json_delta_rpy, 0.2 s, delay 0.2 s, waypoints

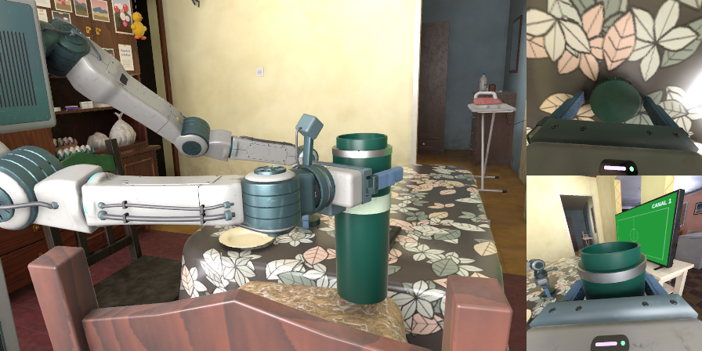R 828 151 314, 43 90 0, 90 -43 0, 85. L 540 711 16, 0 0 -100, 21 -98 0, 110. Camera 927 -467 454, -41 89 -22, 91 41 -6

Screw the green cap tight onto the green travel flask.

{"right": {"position": {"x": 0.3, "y": 0.0, "z": 1.3}, "rotation": {"roll": 0.3, "pitch": 0.4, "yaw": 0.0}, "grip": 0.68}, "left": {"position": {"x": -0.4, "y": -0.1, "z": 0.4}, "rotation": {"roll": -0.3, "pitch": 0.1, "yaw": -0.3}, "grip": 0.63}}
